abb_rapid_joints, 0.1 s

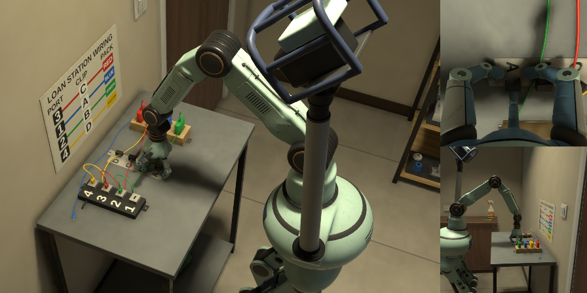R joints 3 41 105 10 29 20, 473 -8 1, -1 7 -100, 86 -51 -4, 36, tips 0 -26 133, 22 13 133, -22 13 132. Torso joints 290. Base. Camera -125 1169 1435, 22 -68 -70, -93 -36 5
MoveAbsJ [3.1,40.8,104.7,9.5,28.5,19.6], vmax, fine, tool0;
g_MoveTo 35.7;
Set_thumb [0.0,-25.9,132.6];
Set_index [22.2,12.8,132.5];
Set_middle [-22.5,13.0,132.5];
Set_torso [289.8];
Set_base [0.0,0.0,0.0];

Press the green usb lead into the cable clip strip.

MoveAbsJ [3.1,40.8,104.6,9.6,28.7,19.5], vmax, fine, tool0;
g_MoveTo 36.2;
Set_index [22.2,13.0,132.9];
Set_middle [-23.4,13.4,132.6];
